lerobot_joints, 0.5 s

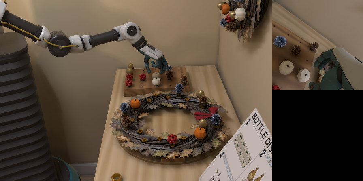R joints 47 3 50 -17 -64 32, 670 -312 84, 0 0 -100, 86 -51 0, 39, tips 15 20 124, 24 74 125, 6 74 125, -10 41 66, -22 39 60. Torso joints 416. Base. Camera 90 -1549 721, 32 82 -47, 92 -39 -6
{"j1.pos": 46.6, "j2.pos": 3.1, "j3.pos": 49.5, "j4.pos": -16.9, "j5.pos": -63.8, "j6.pos": 32.4, "grip.pos": 41, "thumb_x.pos": 14.8, "thumb_y.pos": 19.5, "thumb_z.pos": 124.3, "index_x.pos": 23.6, "index_y.pos": 73.5, "index_z.pos": 125.3, "middle_x.pos": 6.2, "middle_y.pos": 74.0, "middle_z.pos": 124.9, "ring_x.pos": -9.8, "ring_y.pos": 40.7, "ring_z.pos": 66.1, "little_x.pos": -21.7, "little_y.pos": 39.4, "little_z.pos": 59.6, "t1.pos": 415.6, "forward.pos": 0.0, "left.pos": 0.0, "turn_left.pos": 0.0}

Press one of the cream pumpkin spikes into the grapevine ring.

{"j1.pos": 48.6, "j2.pos": 2.3, "j3.pos": 44.3, "j4.pos": -18.0, "j5.pos": -60.3, "j6.pos": 33.6, "grip.pos": 41, "thumb_x.pos": 14.8, "thumb_y.pos": 19.4, "thumb_z.pos": 124.3, "index_x.pos": 23.6, "index_y.pos": 73.9, "index_z.pos": 125.2, "middle_x.pos": 6.2, "middle_y.pos": 73.8, "middle_z.pos": 124.9, "ring_x.pos": -9.8, "ring_y.pos": 40.8, "ring_z.pos": 66.0, "little_x.pos": -21.5, "little_y.pos": 39.4, "little_z.pos": 59.7, "t1.pos": 415.6, "forward.pos": -0.1, "left.pos": 0.1, "turn_left.pos": 0.0}
